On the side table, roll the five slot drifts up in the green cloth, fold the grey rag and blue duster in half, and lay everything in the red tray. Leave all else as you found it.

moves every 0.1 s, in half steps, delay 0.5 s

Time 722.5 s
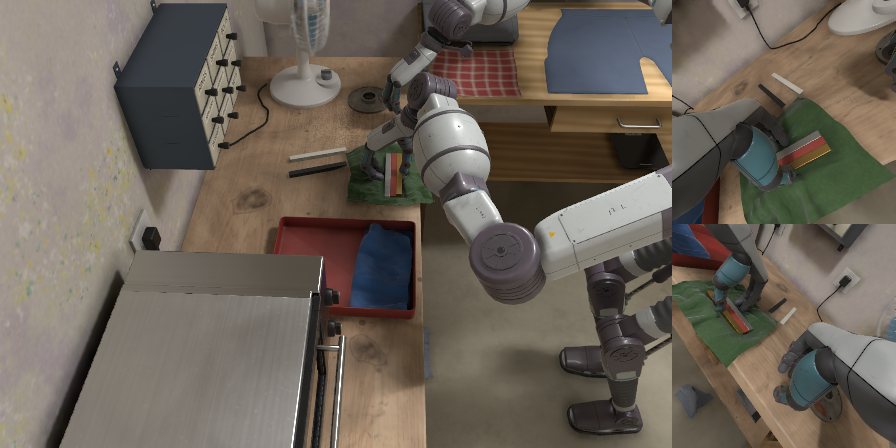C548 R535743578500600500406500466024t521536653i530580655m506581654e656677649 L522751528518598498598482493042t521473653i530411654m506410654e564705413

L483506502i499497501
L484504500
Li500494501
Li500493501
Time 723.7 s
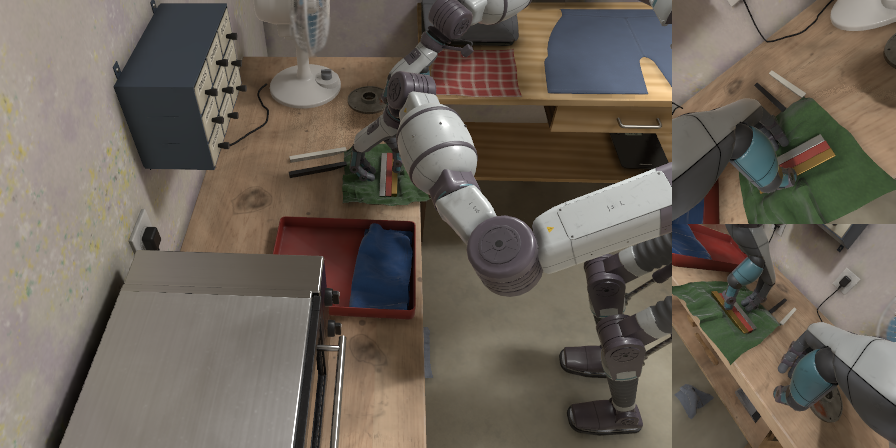C548 R535743578500600500406500466024t521536653i530580655m506581654e656677649 L517751529524597499597476493043t521475653i529413654m506410654e563704415

L465484505502530507500i500503500m500504500
L459490505502536507500t500499500m500500501e493478488
L457490505504536507500t500494499i500505499m500501500e493478488
L459492505504536507500t500501500i500501500m500499500
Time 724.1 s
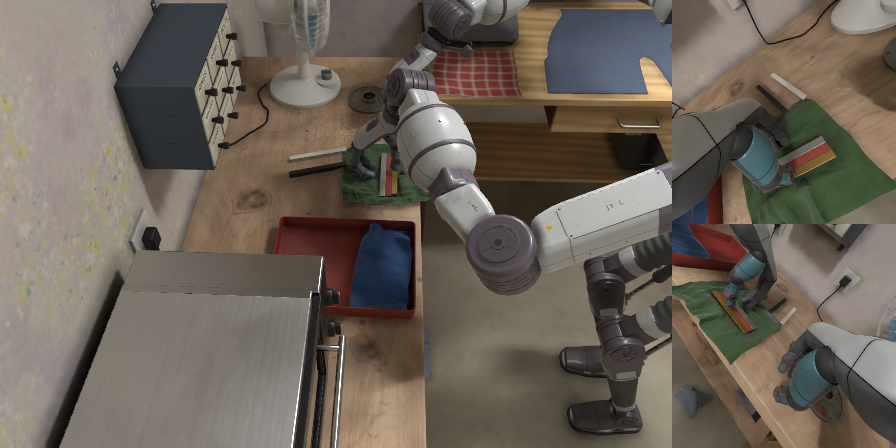C548 R535743578500600500406500466024t521536653i530580655m506581654e656677649 L516748529524597498597476491035t521470653i530415655m506414654e562702415

L459492505504536507500t500496499i500503499m500502499
L459494507504536507500t500501500i500498500m500501500
L457496505504536507500
L459500505507538506500t500501501
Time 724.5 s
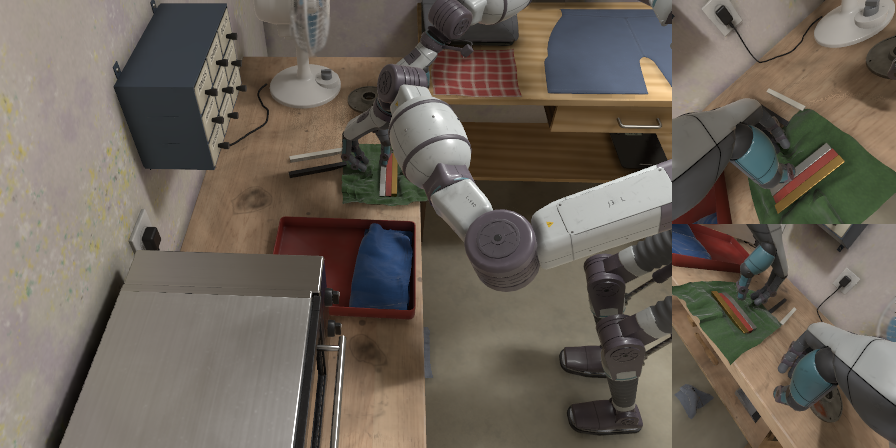C548 R535743578500600500406500466024t521536653i530580655m506581654e656677649 L509744530518598494593481469029t522467653i530419655m506417655e561698414

L459502505507538504500
L459504505507536504500e497494503
L461504506507536504500e496492507
L462504504507536504500
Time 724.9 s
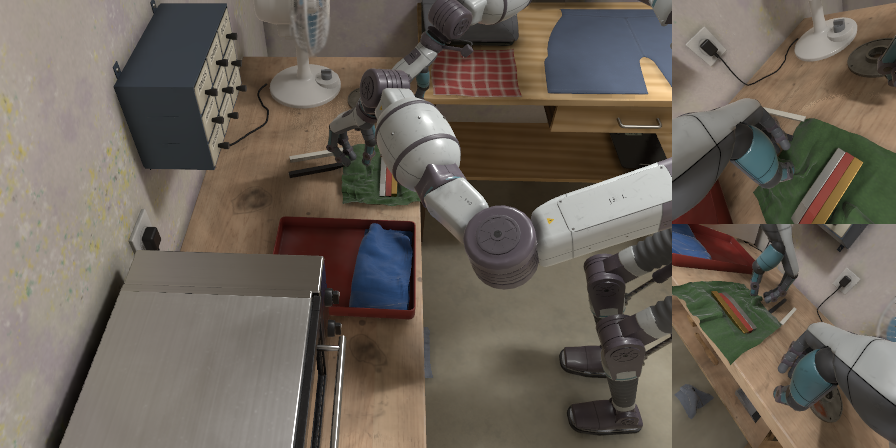C548 R535743578500600500406500466024t521536653i530580655m506581654e656677649 L499743531511599492583486445025t522464652i530421654m506419654e560696414

L459504505507536504500
L460506504507536504500
L464506505507538504500
L466508503507534504500
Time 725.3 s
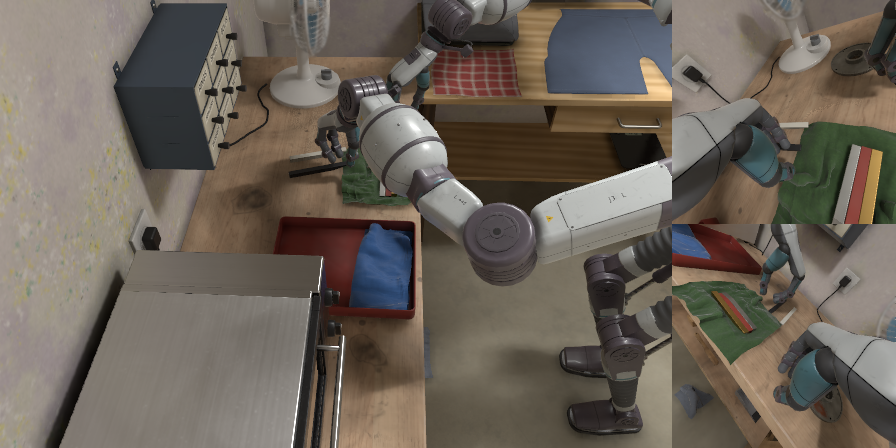C548 R535743578500600500406500466024t521536653i530580655m506581654e656677649 L491743532506600494565491424026t521465653i530419654m506419654e559694415

L470516504505530504500
L478522504501522502500
L486522505499516502500
L493516502500510500500
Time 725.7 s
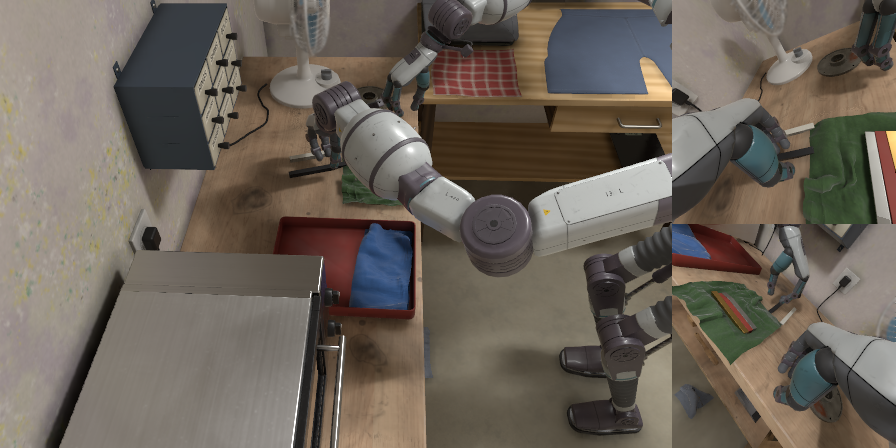C548 R535743578500600500406500466024t521536653i530580655m506581654e656677649 L482744534502600497542497410026t521465653i530419654m506419654e559694421

hold
hold
L499500498
hold
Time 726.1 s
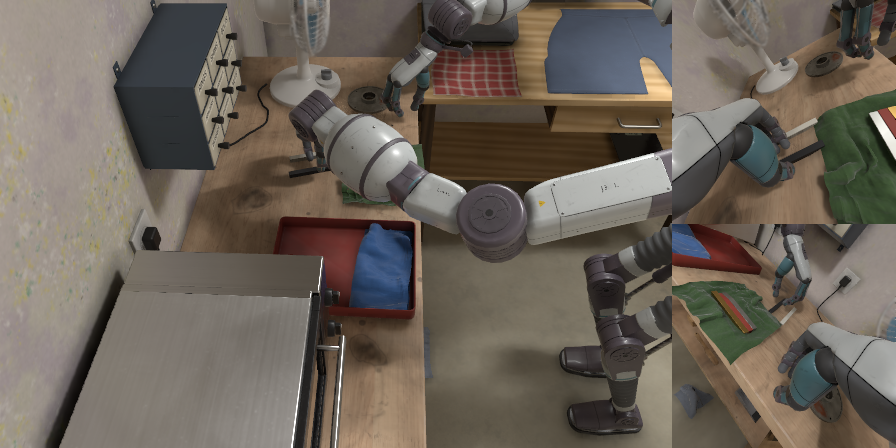C548 R535743578500600500406500466024t521536653i530580655m506581654e656677649 L477748535500600500524500403026t521465653i530419654m506419654e558695429

hold
L500504500499500502500
L498506499
L499508498
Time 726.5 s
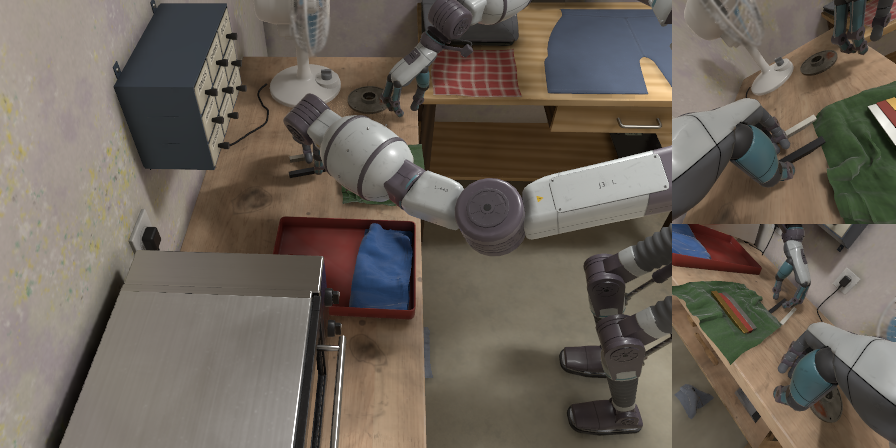C548 R535743578500600500406500466024t521536653i530580655m506581654e656677649 L476749535500600500521500402026t521465653i530419654m506419654e559695430

L500506500
L500506500
hold
hold
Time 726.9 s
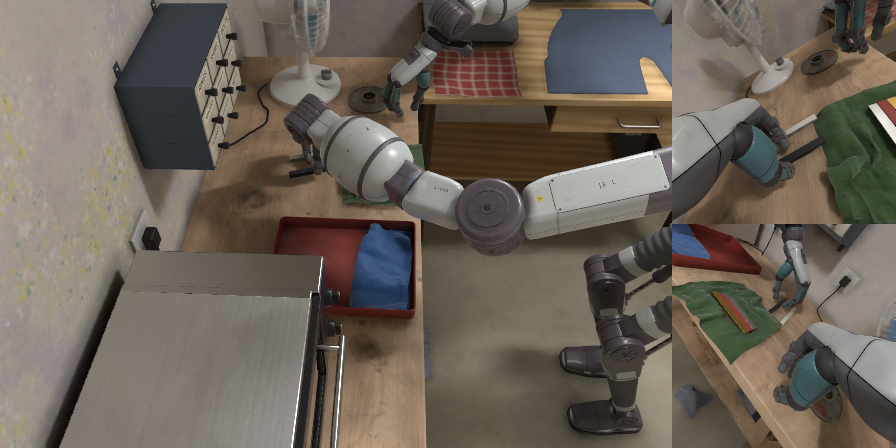C548 R535743578500600500406500466024t521536653i530580655m506581654e656677649 L476750535500600500521500402026t521465653i530419654m506419654e559696430

hold
L500502500
L500504500
L500506500
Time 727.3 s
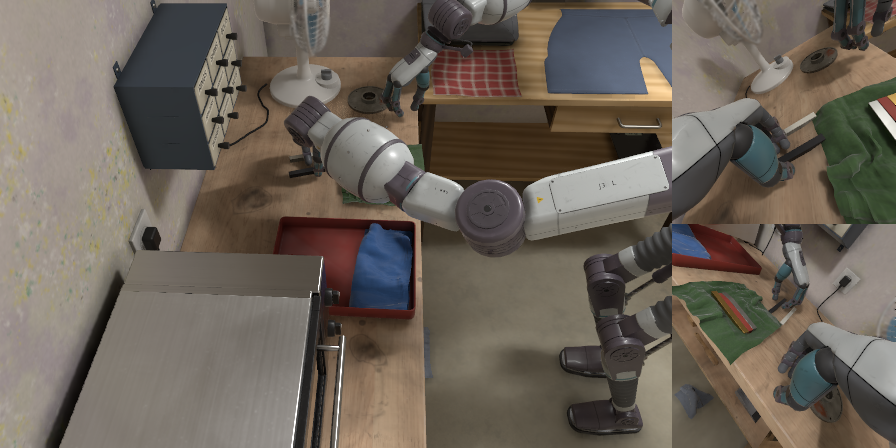C548 R535743578500600500406500466024t521536653i530580655m506581654e656677649 L476751535500600500521500402026t521465653i530419654m506419654e559696430

L500508500
L500508500
L500506500
L500506500
L500508500e500496500
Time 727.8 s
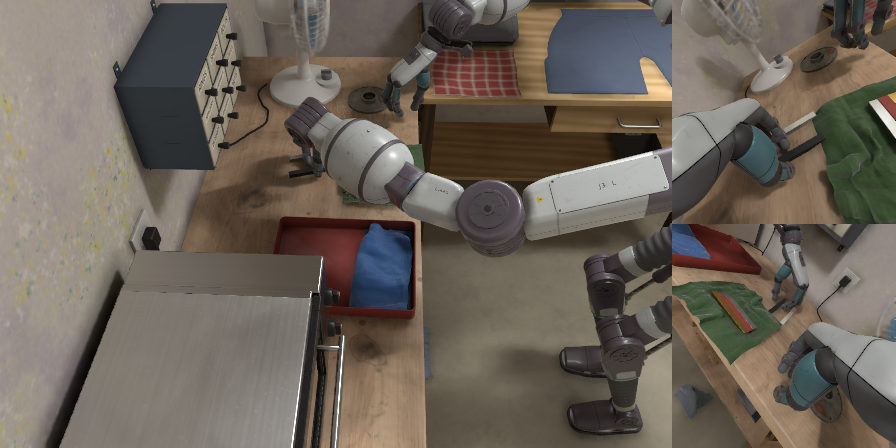C548 R535743578500600500406500466024t521536653i530580655m506581654e656677649 L476752535500600500521500402026t521465653i530419654m506419654e559696430

L500500500
hold
hold
hold
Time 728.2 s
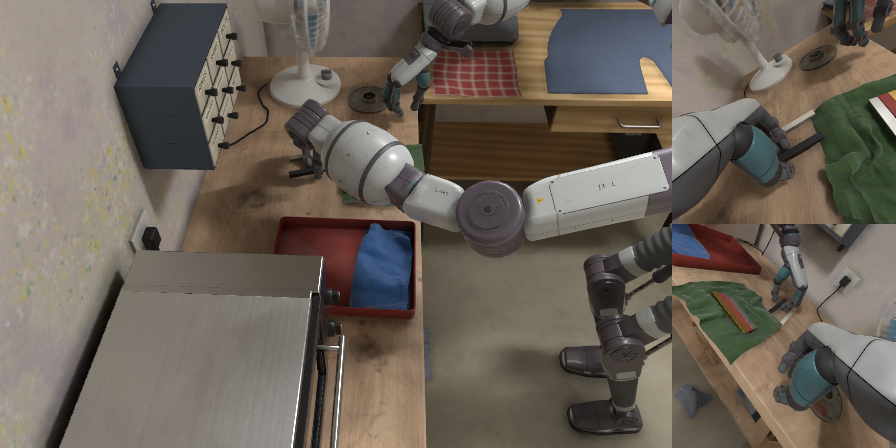C548 R535743578500600500406500466024t521536653i530580655m506581654e656677649 L476753535500600500521500402026t521465653i530419654m506419654e559697430

hold
hold
Lt500498500m500501500
Lt500495500i500503500m500504500e501508502
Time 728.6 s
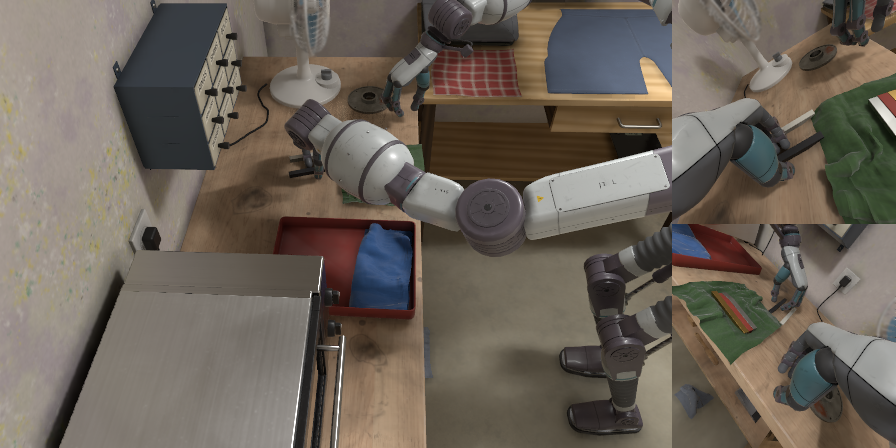C548 R535743578500600500406500466024t521536653i530580655m506581654e656677649 L476753535500600500521500402026t522465653i530419654m506419654e559696430

Lt500494500m500505500
Lt500495500i500503500m500505500
Lt500495499i500503500m500505500
Lt500495500i500503500m500505500
Li500504500m500505500
Lt500501500i500504500m500499500
Lt500499499i500499500m500501499
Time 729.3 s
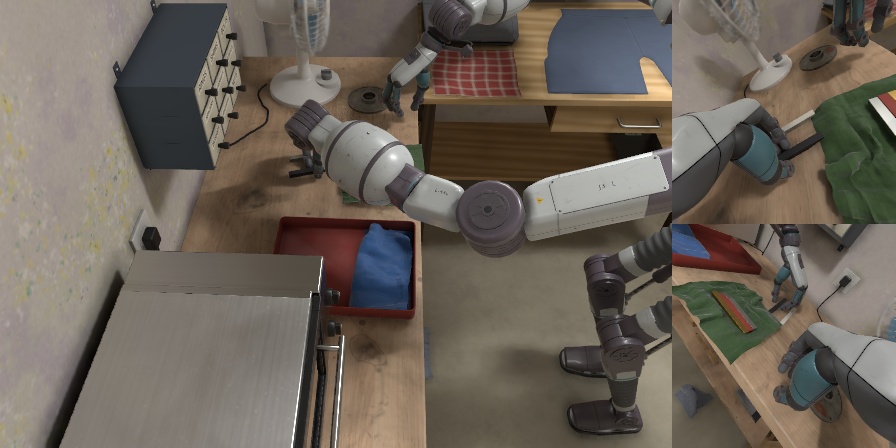C548 R535743578500600500406500466024t521536653i530580655m506581654e656677649 L476753535500600500521500402018t522461653i530422654m506423654e559697430

Lt500492498i500502499m500503499
Lt501485496i499506498m500506498
Lt501481494i499510497m500507498
Lm501507497
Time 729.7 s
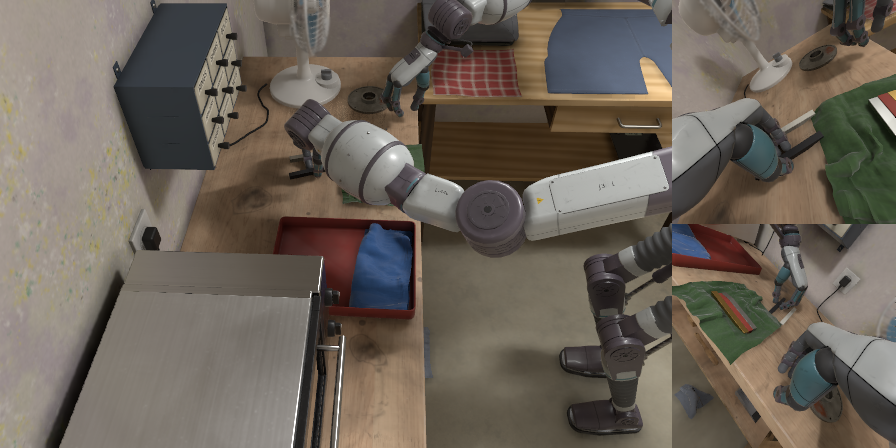C548 R535743578500600500406500466024t521536653i530580655m506581654e656677649 L476753535500600500521500402011t522458654i530425654m506427655e559697431

Li500510496
hold
hold
hold
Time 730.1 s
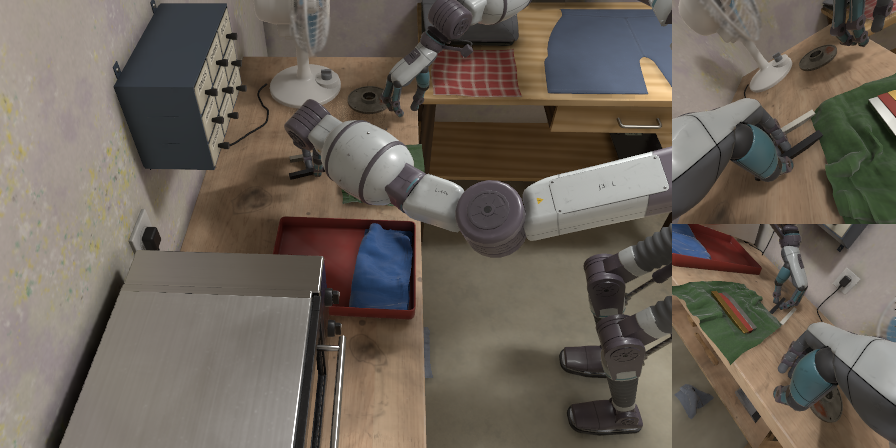C548 R535743578500600500406500466024t521536653i530580655m506581654e656677649 L476753535500600500521500402009t522456653i529426654m505427655e559697431

hold
hold
hold
hold
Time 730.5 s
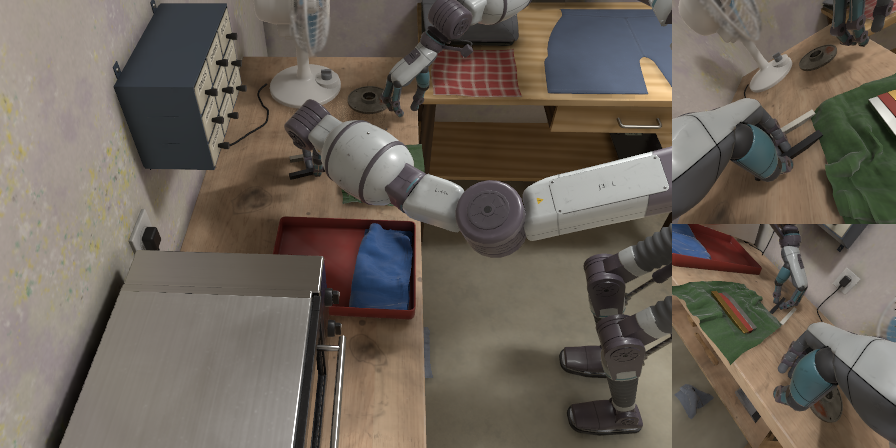C548 R535743578500600500406500466024t521536653i530580655m506581654e656677649 L476753535499600500521500402009t522455653i530426654m506427655e559697430

hold
L500494500
L500486500
L502478499
L507474498
L513474497501492498500
L519478499501484498500
L528484497500476500500
L535486495500472500500
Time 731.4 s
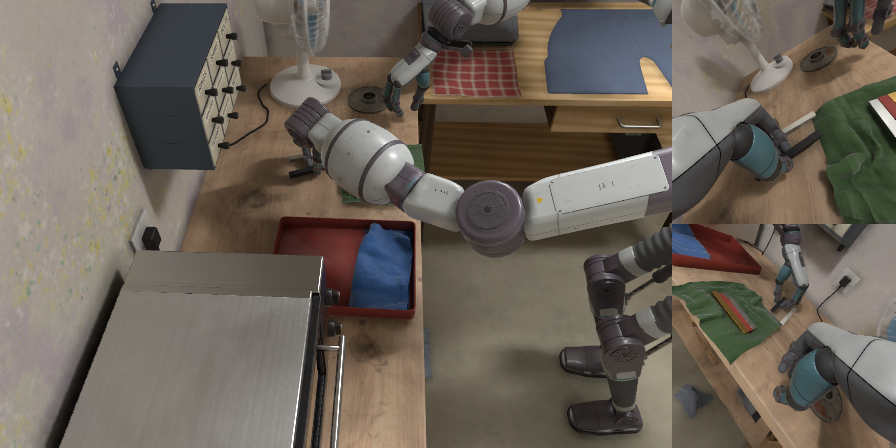C548 R535743578500600500406500466024t521536653i530580655m506581654e656677649 L476751535499600500521500402009t522455653i530426654m506427655e559696430

L539488494501470498500
L537490493501470498500
L535496495500470500500e505502460
L534498497500470500500
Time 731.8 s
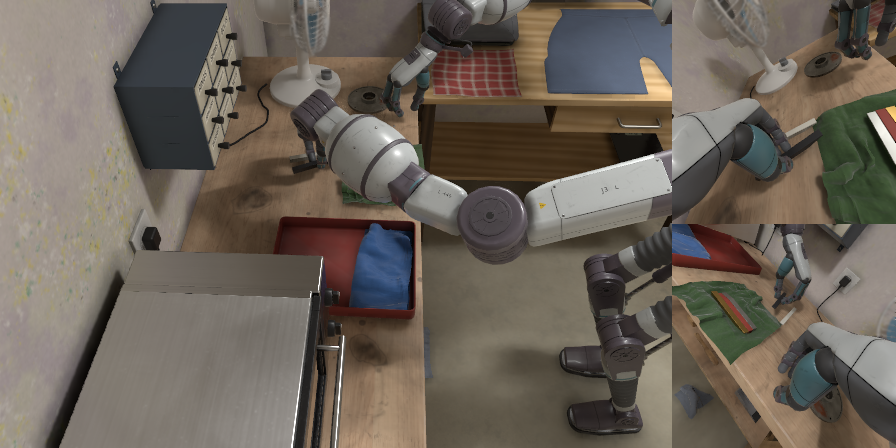C548 R535743578500600500406500466024t521536653i530580655m506581654e656677649 L479746534500600500531500405009t522455653i530426654m506427655e559696423

L535500495500470500500
L535500495500470500500
L535502495500470500500
L534500497500470500500
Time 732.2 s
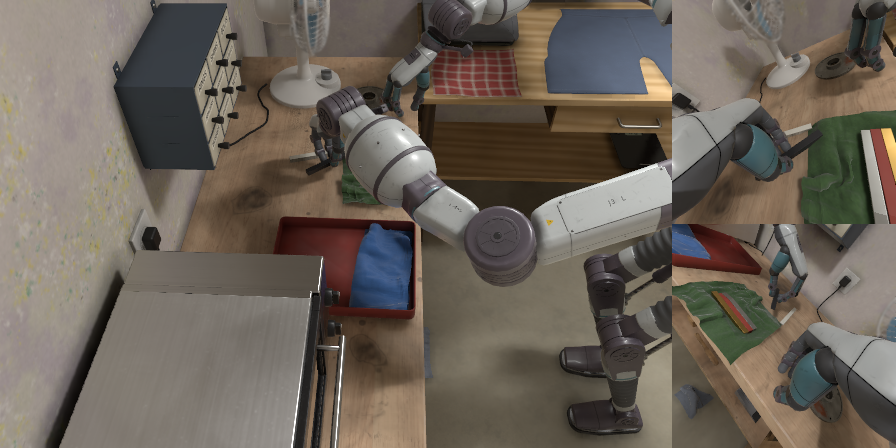C548 R535743578500600500406500466024t521536653i530580655m506581654e656677649 L487744533500600500551500414009t522455653i530426654m506427655e560698413

L535502495498470499500
L535500495498470499500
L535502495498470499500
L535502495498470499500
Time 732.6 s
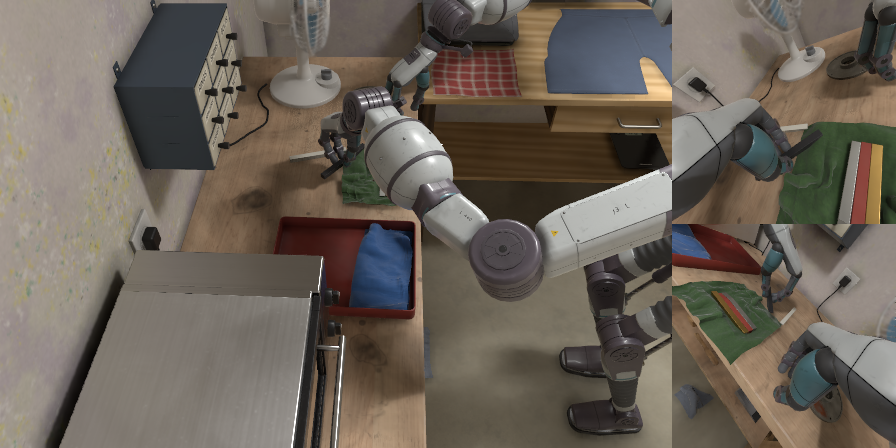C548 R535743578500600500406500466024t521536653i530580655m506581654e656677649 L495744532500600501569501428009t522455653i530426654m506427655e562700408

L534500497498470499500e503508503
L534500497498470499500e502508507
L534500497498470499500i500509497m500508496e504510509
L535502495498470499500
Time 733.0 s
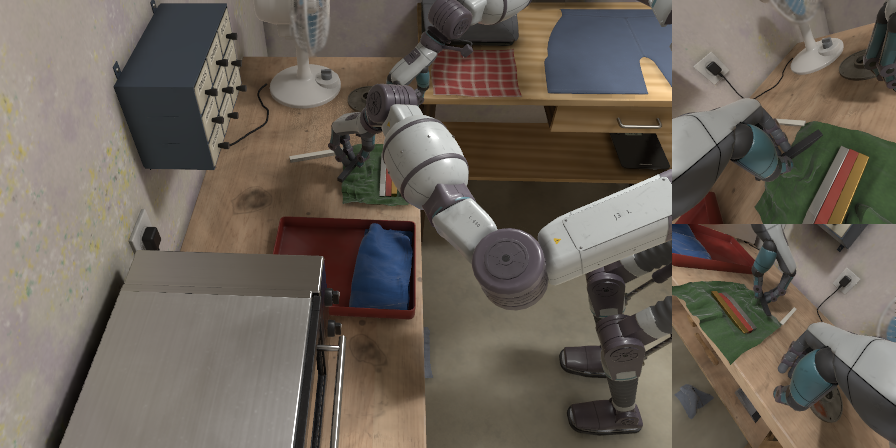C548 R535743578500600500406500466024t521536653i530580655m506581654e656677649 L502744530500600500583500445009t522455653i530426654m506427655e564703406

L533502494498470499500
L530504496498472499500
L530508498498476499500
L528514497498480499500
